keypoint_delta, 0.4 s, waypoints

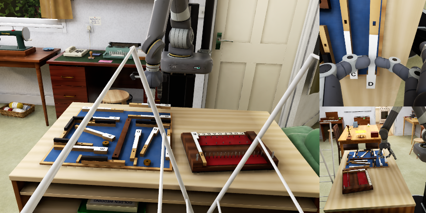R -20 508 1133, 0 100 5, 6 -5 100, 8, tips 0 -17 158, 30 101 174, 0 14 160, -30 101 174. Base. Camera 570, 1 42 91, 100 -3 0

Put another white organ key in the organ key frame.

R499495499503500510501500494t500506497i500494503m500492495r500494503 B500500500
